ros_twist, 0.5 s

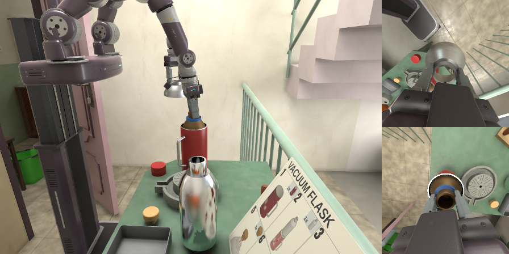R 487 -71 267, 12 3 -99, 27 -96 0, 45. L 391 157 366, -1 0 -100, 76 65 -1, 57. Base. Camera 520 -1014 539, -5 94 -33, 100 4 -2

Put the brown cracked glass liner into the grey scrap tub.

right_twist: {linear: {x: 0.001, y: -0.002, z: 0.064}, angular: {x: 0.00, y: 0.01, z: 0.00}}
right_gripper: {position: 0.040}
left_twist: {linear: {x: 0.001, y: 0.000, z: 0.000}, angular: {x: 0.00, y: 0.00, z: 0.00}}
left_gripper: {position: 0.047}
cmd_vel: {linear: {x: 0.000, y: 0.000}, angular: {z: 0.000}}
